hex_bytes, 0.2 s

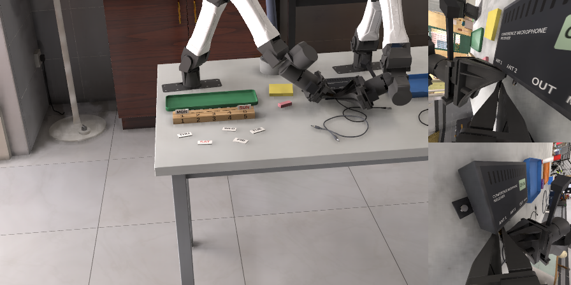R 327 818 1801, 80 60 3, 60 -80 4, 8. L 341 817 1778, -90 44 6, 44 90 4, 4. Camera 1624, -2 48 88, 100 5 0

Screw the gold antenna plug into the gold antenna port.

8008107F4AF68067EFF54800800800800800800FFF
